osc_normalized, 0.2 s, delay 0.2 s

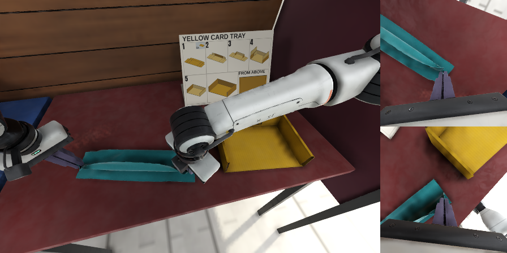R 365 -4 56, 22 0 -98, -72 -67 -16, 2. L 383 354 56, 22 -2 -98, -65 75 -16, 2. Base. Head 0 49. Camera 148 0 496, 66 0 -75, 0 -100 0

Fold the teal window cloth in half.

[-0.033, 0.002, -0.088, 0.006, -0.035, 0.026, 1.00, -0.065, 0.001, -0.087, -0.004, -0.035, 0.020, 0.98, 0.000, 0.000, 0.000, 0.000, 0.000]
